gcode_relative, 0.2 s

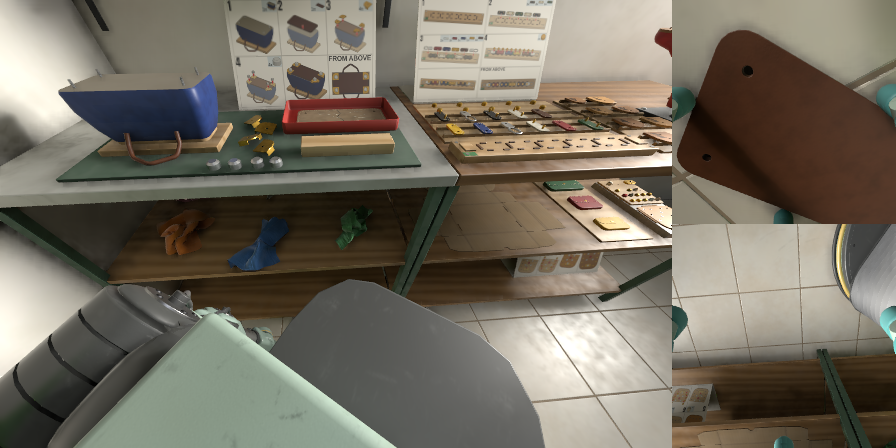R 329 -348 771, 0 0 -100, 0 100 0, 142, tips 0 -82 147, 71 41 147, -71 41 147. L 163 373 13, 0 1 -100, -83 -55 0, 138, tips 0 79 146, 66 -38 146, -66 -39 146. Base. Camera 92 40 1059, 60 35 -72, 50 -86 0

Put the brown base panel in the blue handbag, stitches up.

T2 G91 G1 X-26.4 Y6.5 Z0.0 A-0.3 B-0.3 C-3.3 S138.0
